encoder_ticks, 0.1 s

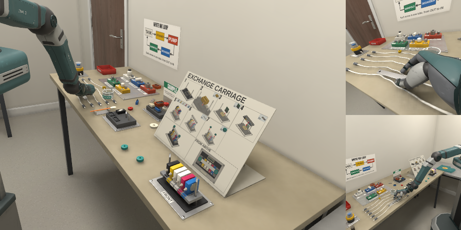R joints -3 95 58 -33 65, 790 77 12, 53 57 -62, 73 -68 0, 12, tips 15 28 125, 15 67 126, 6 44 74. Torso joints 836. Base. Camera -479 -528 541, 90 8 -42, 12 -99 7
2013,3126,2706,1676,2784,12,15,28,125,15,67,126,6,44,74,836,0,0,2048

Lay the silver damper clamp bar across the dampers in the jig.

2013,3137,2693,1678,2784,5,15,33,125,15,61,126,6,44,74,836,0,0,2048
